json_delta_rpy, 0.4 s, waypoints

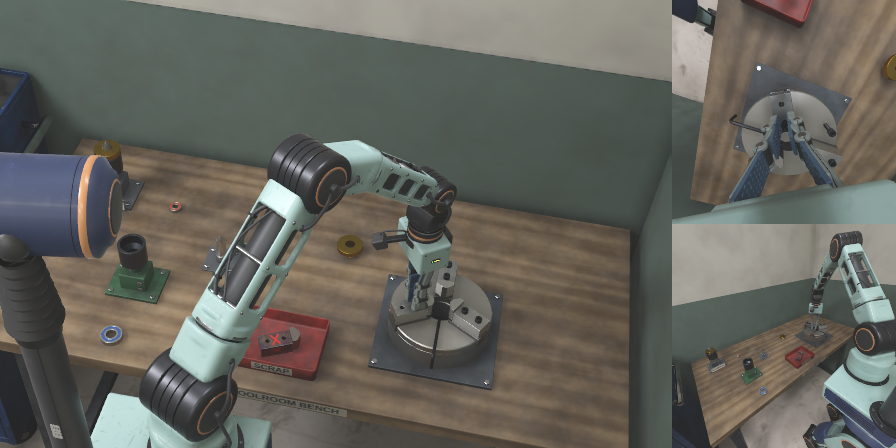R 483 -293 128, 0 0 -100, 83 56 0, 12. Base. Camera -752 -324 1592, 68 11 -72, 18 -98 3

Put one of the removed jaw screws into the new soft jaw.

{"arm": {"position": {"x": 2.9, "y": 1.1, "z": 0.9}, "rotation": {"roll": 0.0, "pitch": 0.0, "yaw": -23.0}, "grip": 0.06}, "base": {"forward": -0.1, "left": -0.1, "turn_left": 0.0}}
